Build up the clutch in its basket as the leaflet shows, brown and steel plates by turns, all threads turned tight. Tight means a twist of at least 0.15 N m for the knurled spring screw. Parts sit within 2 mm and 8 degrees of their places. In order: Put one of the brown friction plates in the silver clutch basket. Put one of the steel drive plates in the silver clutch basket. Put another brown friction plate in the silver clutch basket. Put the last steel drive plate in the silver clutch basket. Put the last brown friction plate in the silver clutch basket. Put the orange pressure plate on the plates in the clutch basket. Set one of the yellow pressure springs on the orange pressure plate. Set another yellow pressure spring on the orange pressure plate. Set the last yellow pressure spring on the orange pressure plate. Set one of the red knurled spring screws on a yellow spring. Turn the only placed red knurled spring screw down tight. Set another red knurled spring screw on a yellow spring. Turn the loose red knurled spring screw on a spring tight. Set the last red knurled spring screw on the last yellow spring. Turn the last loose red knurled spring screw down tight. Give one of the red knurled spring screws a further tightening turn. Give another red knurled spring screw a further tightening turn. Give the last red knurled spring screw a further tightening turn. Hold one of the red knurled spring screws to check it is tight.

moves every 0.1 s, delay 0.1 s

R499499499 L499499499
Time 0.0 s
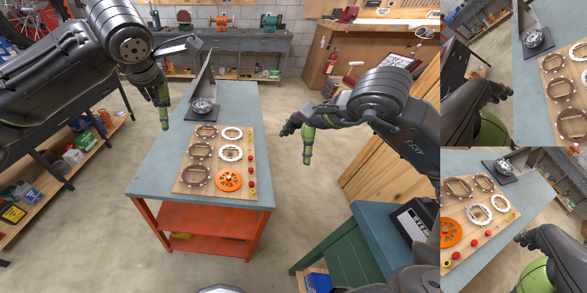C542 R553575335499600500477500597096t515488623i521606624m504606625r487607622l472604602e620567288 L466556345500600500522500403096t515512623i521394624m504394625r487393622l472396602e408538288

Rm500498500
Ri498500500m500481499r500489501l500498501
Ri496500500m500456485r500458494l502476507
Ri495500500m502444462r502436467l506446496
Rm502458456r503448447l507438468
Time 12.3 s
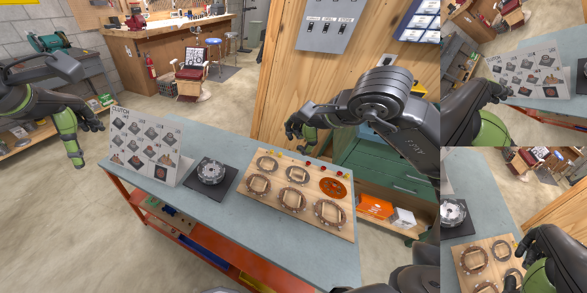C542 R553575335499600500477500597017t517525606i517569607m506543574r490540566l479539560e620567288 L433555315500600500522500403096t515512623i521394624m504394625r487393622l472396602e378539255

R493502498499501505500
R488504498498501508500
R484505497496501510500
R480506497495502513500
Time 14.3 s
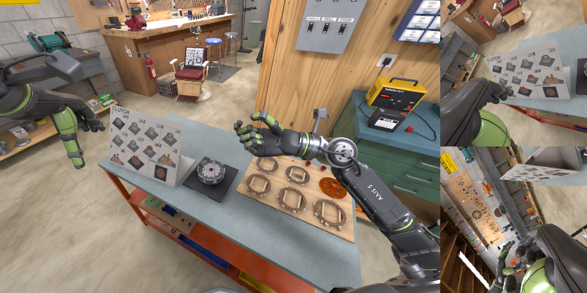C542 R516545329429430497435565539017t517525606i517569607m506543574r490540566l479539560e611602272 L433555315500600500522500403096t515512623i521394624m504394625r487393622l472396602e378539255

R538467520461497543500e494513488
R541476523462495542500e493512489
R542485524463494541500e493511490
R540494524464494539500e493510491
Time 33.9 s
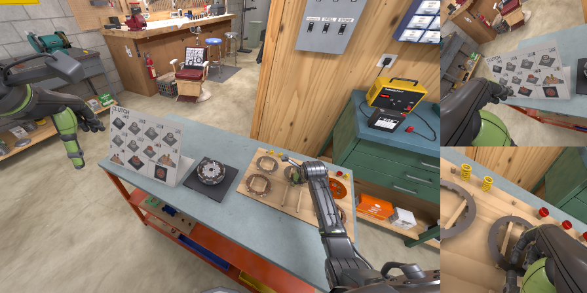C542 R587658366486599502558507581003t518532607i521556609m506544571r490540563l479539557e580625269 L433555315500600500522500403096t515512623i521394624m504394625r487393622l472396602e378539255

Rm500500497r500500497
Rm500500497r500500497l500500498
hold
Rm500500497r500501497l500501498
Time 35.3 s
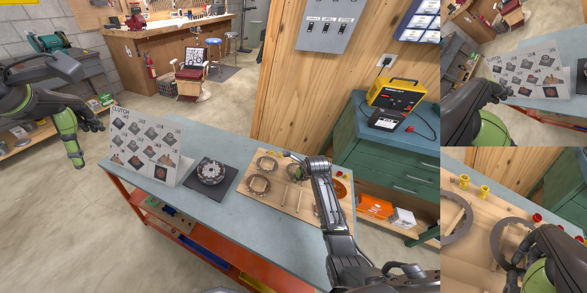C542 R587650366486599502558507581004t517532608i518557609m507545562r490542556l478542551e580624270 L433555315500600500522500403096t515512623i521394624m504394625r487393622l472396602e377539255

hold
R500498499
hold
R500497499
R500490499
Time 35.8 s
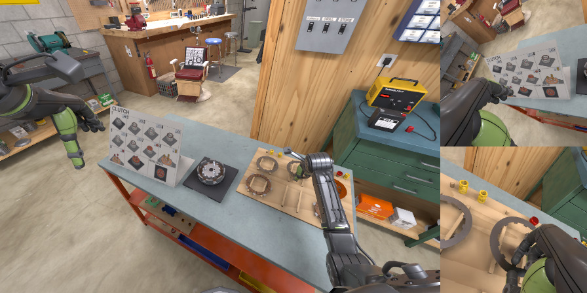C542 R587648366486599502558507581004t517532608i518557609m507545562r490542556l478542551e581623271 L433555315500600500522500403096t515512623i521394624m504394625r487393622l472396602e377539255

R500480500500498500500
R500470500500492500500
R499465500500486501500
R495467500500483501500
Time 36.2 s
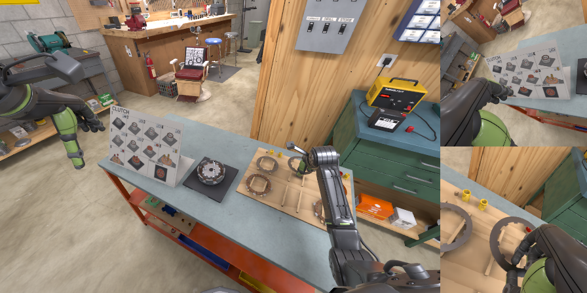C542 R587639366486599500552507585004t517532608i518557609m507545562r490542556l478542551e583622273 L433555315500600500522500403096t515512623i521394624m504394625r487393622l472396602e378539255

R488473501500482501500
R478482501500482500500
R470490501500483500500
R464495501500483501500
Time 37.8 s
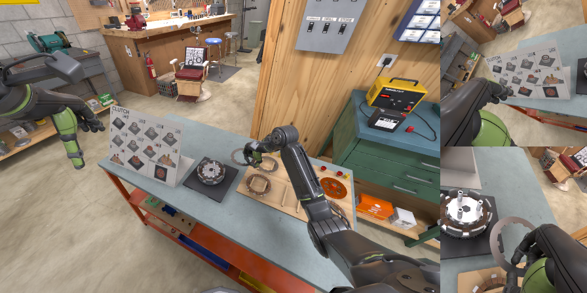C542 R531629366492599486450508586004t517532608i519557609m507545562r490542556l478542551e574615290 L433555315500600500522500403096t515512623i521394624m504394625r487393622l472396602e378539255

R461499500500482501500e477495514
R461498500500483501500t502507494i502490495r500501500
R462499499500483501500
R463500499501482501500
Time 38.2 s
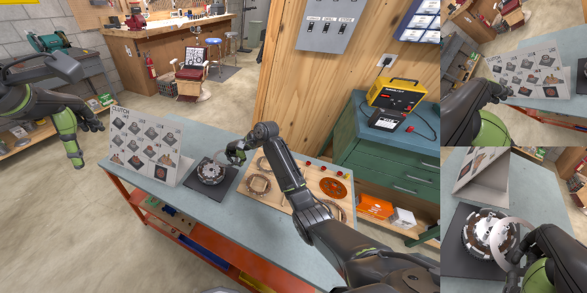C542 R514628367495598483429508570004t517532607i519557609m507545562r490542556l478542551e565612297 L433555315500600500522500403096t515512623i521394624m504394625r487393622l472396602e378539255

R467502499501483500500
R478507499500486500500t501503497i500492495
R489511499500490501500t501500498i500494496m500499502r500500501l501499502
R497507499500495501500m500499504r500499503l501499503
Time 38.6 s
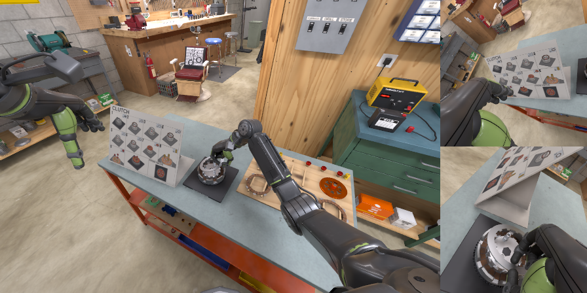C542 R502631367499598483415509552003t517534606i518558610m507545563r490543556l478542551e558608302 L433555315500600500522500403096t515512623i521394624m504394625r487393622l472396602e378539255

Rm500499504r500499503
Ri501494496m500499504r500499503l500499502
R502499499l500499502
R502499499501500501500
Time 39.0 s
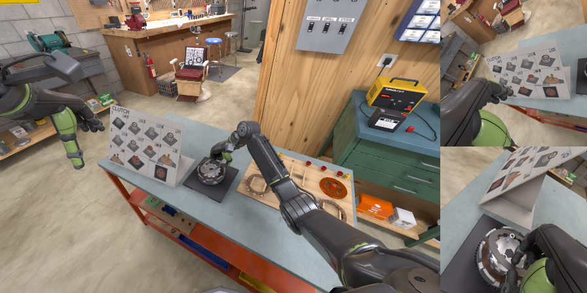C542 R502632366499598483414508550003t518533605i518557609m507544567r490541560l478540554e557608302 L433555315500600500522500403096t515512623i521394624m504394625r487393622l472396602e378539255

R502500499504499506500
R503502499507498512500
R504504499508499514500t499499501r500500501
R503503499508499514500
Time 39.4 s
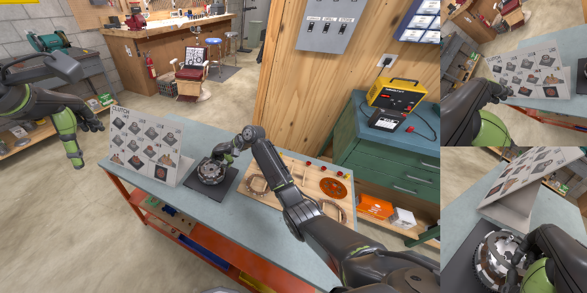C542 R502633367488599489412495548002t518533604i518556609m507543568r490541560l478540555e559611299 L433555315500600500522500403096t515512623i521394624m504394625r487393622l472396602e378539255

R503503499508499514500
R503504499508499515500t500502500i502493496
R503504499508499514500i501494497
R503505499508499512500
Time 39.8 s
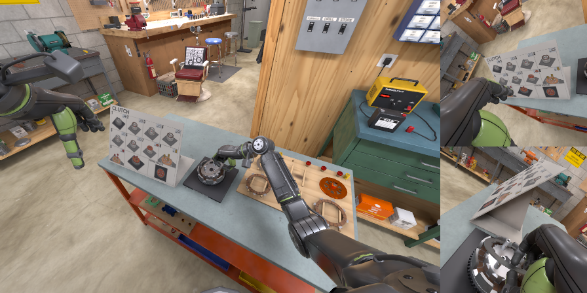C542 R502635367467594500415471545002t518532606i519554608m507543568r490541561l478540555e562617291 L433555315500600500522500403096t515512623i521394624m504394625r487393622l472396602e378539255

R502510499505499508500
R501514498t500502499i501494496r500500499
R500515499t500503499i502493496m500501499l501501499
R500515499
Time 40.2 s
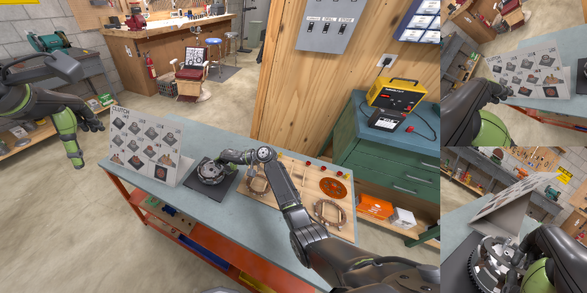C542 R501640367458591505418460541001t518533606i519554608m507543568r490541561l478540555e562620286 L433555315500600500522500403096t515512623i521394624m504394625r487393622l472396602e378539255

R500513498t500505497m500501498r500501498l500501498
R500509498t500503497i500493496
Rt499502497i499495497r500500499
R501501499t500503497i500494497m500499501r500500501l501499501
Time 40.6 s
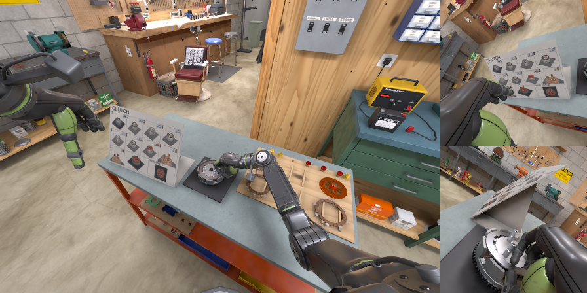C542 R501645367458591505418460542002t518533607i519555609m507545566r490542559l478541553e562621285 L433555315500600500522500403096t515512623i521394624m504394625r487393622l472396602e378539255

hold
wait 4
Rt499501499m500500501r500499501l500500501
hold
hold
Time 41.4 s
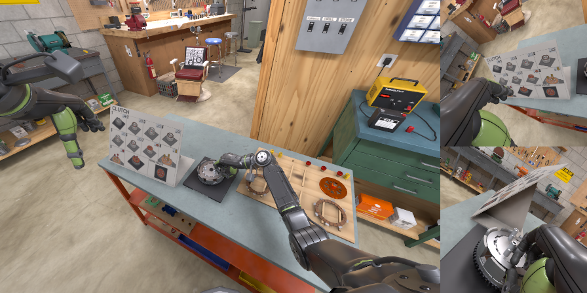C542 R502645367458591505418460541001t518534606i519556610m507544568r490541561l479540555e562621285 L433555315500600500522500403096t515512623i521394624m504394625r487393622l472396602e378539255

Rt500500499i501496496m500500501
Rt499497500i499502498m500500503r500500502l500500502
Rt499494502i499510498m500500505r500499504l501499503
Rt499493501i498512499m500500505r500499505
Rm500500502r500500502l500499502
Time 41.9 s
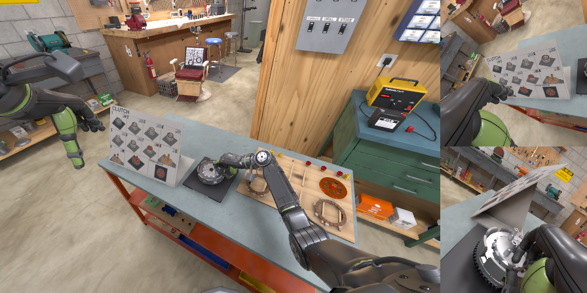C542 R502645367458591505418460541008t517529607i518561608m507543572r490540564l479539557e562621285 L433555315500600500522500403096t515512623i521394624m504394625r487393622l472396602e378539255

Rm500500502r500500502l500500502
hold
hold
R501492499
R501480499
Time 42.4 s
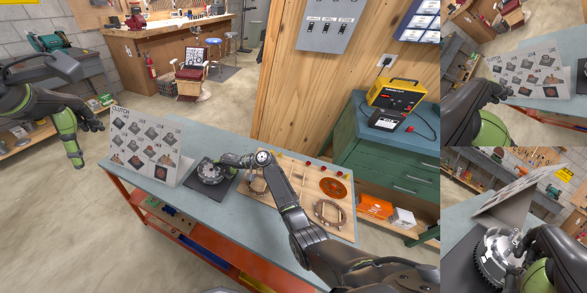C542 R502645367458591505418460541015t517526607i517568608m507543574r490540566l479539560e562621285 L433555315500600500522500403096t515512623i521394624m504394625r487393622l472396602e378539255

R501471500
R501468500
R501475500
R500487500
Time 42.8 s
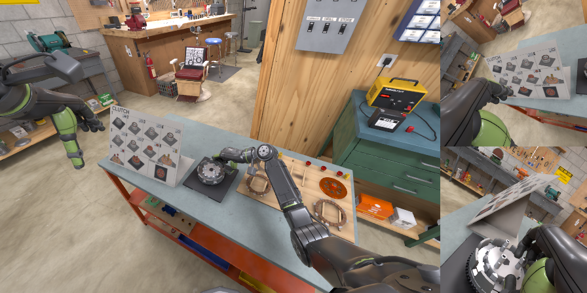C542 R502635367458591505418460541015t517526607i517568608m507543575r490540566l479539560e563620287 L433555315500600500522500403096t515512623i521394624m504394625r487393622l472396602e378539255

R500497499
hold
hold
hold
R508501496498507499500t500499500i500501500
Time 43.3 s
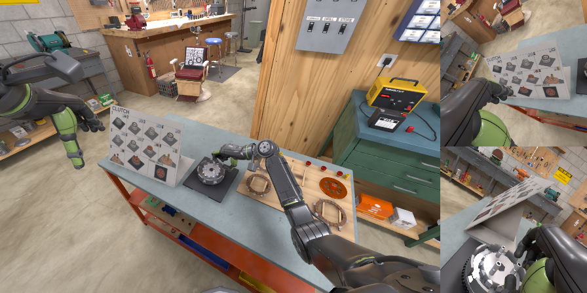C542 R502632367458591505418460541015t517526607i517568608m507543575r490540566l479539560e563619288 L433555315500600500522500403096t515512623i521394624m504394625r487393622l472396602e378539255

R515504492496514499500
R518504490495517498500
R518504490495518498500
R518504491495518498500
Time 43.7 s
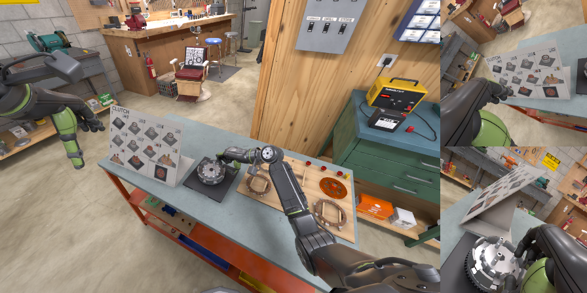C542 R506634365461592507425464556016t517525607i517569608m507543575r490540566l479539560e566623282 L433555315500600500522500403096t515512623i521394624m504394625r487393622l472396602e378539255

R517505491495517498500
R517505491495517498500
R517505490495517498500
R518505490495517498500e500506482
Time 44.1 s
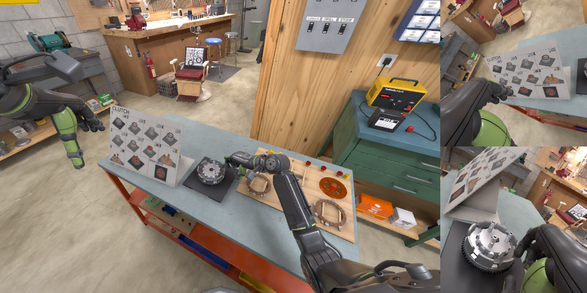C542 R514636362466594509442471576016t517525607i517569608m507543575r490540566l479539560e567626273 L433555315500600500522500403096t515512623i521394624m504394625r487393622l472396602e378539255

R518504490495518498500e505504485
R518504491495518498500e508502487
R517505491495517498500e502503488
R517505491494517498500e495504488
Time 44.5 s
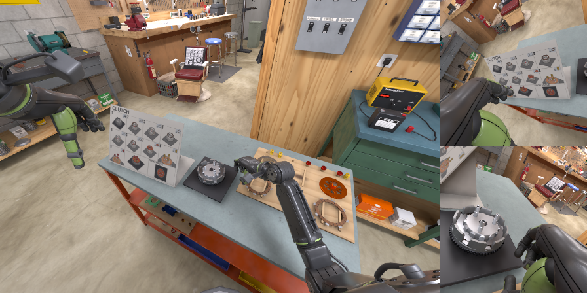C542 R521639358471595511464479591016t517525607i517569608m507543575r490540566l479539560e569628265 L433555315500600500522500403096t515512623i521394624m504394625r487393622l472396602e378539255

R517505490494517498500e498503489
R516504490495517498500e503501491
R517505491495517498500e501501492
R517505491495517498500e501501495
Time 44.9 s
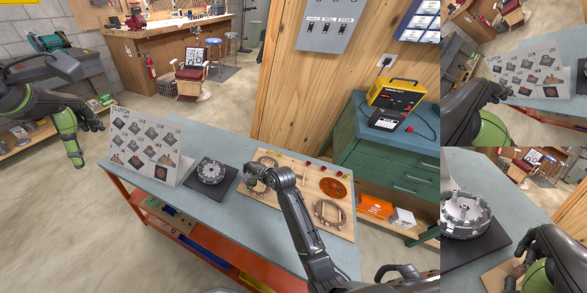C542 R529641354476597510488487599016t517525607i517569608m507543575r490540566l479539560e569630260 L433555315500600500522500403096t515512623i521394624m504394625r487393622l472396602e378539255

R516506491495517498500e503500497
R514507492495517498500e499500498
R512508493494517498500e497500500
R509511495494517498500e498500503
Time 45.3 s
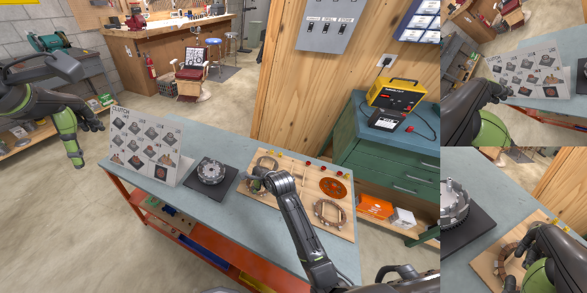C542 R535644351481598508514495599016t517525607i517569608m507543575r490540566l479539560e569630258 L433555315500600500522500403096t515512623i521394624m504394625r487393622l472396602e378539255

R507513497495517497500e500499506
R504514497495516498500e499499507
R502513498496515498500e494500506
R500508499498509499500
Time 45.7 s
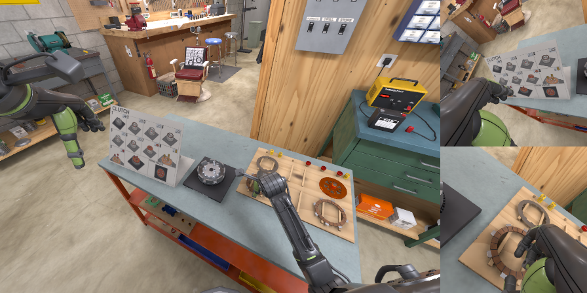C542 R539650349486599504538502592016t517525607i517569608m507543575r490540566l479539560e569630259 L433555315500600500522500403096t515512623i521394624m504394625r487393622l472396602e378539255

R500502499
hold
hold
R501506499
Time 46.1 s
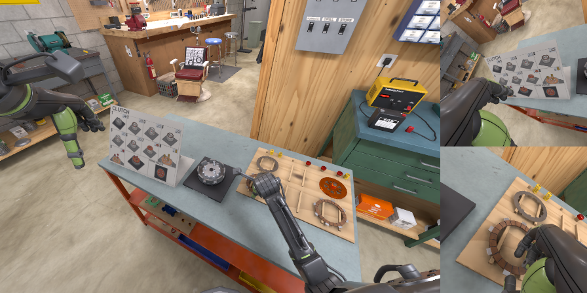C542 R539652349487599503546503589016t517525607i517569608m507543575r490540566l479539560e567630260 L433555315500600500522500403096t515512623i521394624m504394625r487393622l472396602e378539255

R500513499
R500514498500499500500e504500497
R500511498e507499500
R501506499e505499501
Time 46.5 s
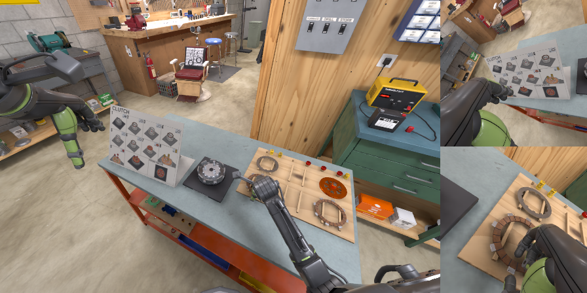C542 R539657349487599503545503589016t517525607i517569608m507543575r490540566l479539560e568630259 L433555315500600500522500403096t515512623i521394624m504394625r487393622l472396602e378539255

Re501499501
R500499499500500500500
R500499499
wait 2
Rt500505500i500495500
R501498500
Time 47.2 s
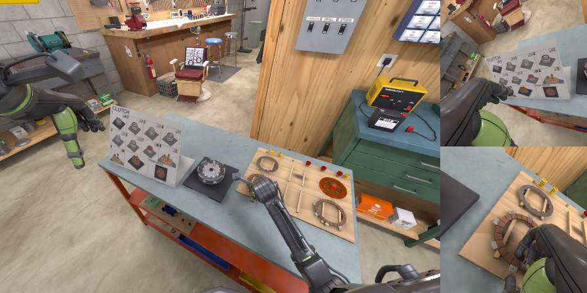C542 R539659349487599503545503589016t517525607i517569608m507543575r490540566l479539560e569630259 L433555315500600500522500403096t515512623i521394624m504394625r487393622l472396602e378539255

Ri500495500
Rt500502500i501494500
Ri501494500
Rt500497500i501494500
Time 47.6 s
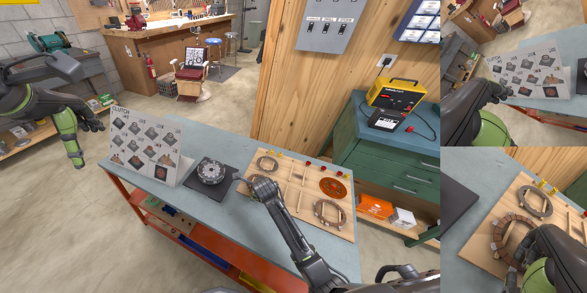C542 R539658349487599503545503589009t517530607i518563608m507543575r490540566l479539560e569630259 L433555315500600500522500403096t515512623i521394624m504394625r487393622l472396602e378539255

Rt500498499i500499499
Rt500502498i500498498m500500499r500500499l500500499
Rt500504498i500498497m500500497r500500497l500500497
Rt501506499i501496498
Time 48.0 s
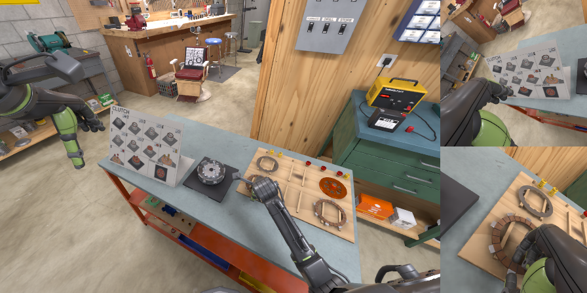C542 R539658349487599503545503589008t517528606i518559608m507543574r490540566l479539560e569630259 L433555315500600500522500403096t515512623i521394624m504394625r487393622l472396602e378539255

Ri501494498m500500497r500500497
Rt500505498i501493497m500500497r500500497l501501498
Rm500500497l501501498
Ri501492496m500500497r500500497l501501498
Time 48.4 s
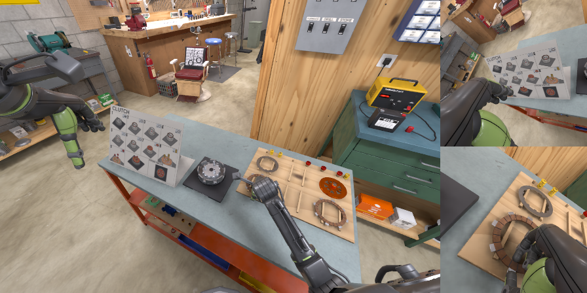C542 R539658349487599503545503589007t518530607i518560608m507544571r491540563l479539557e569630259 L433555315500600500522500403096t515512623i521394624m504394625r487393622l472396602e378539255

Ri501493497m500500497r500500497l500500498
hold
Rm500500497r499501497l500500498
hold
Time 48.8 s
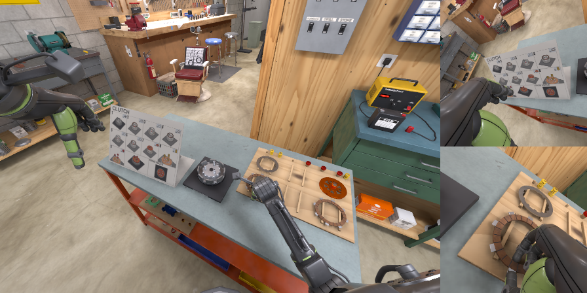C542 R539658349487599503545503589007t517531607i518561608m507544567r491540559l479540554e569630259 L433555316500600500522500403096t515512623i521394624m504394625r487393622l472396602e378539255

Rm500500497l500501498
hold
Rm500501498r500501499
hold
hold
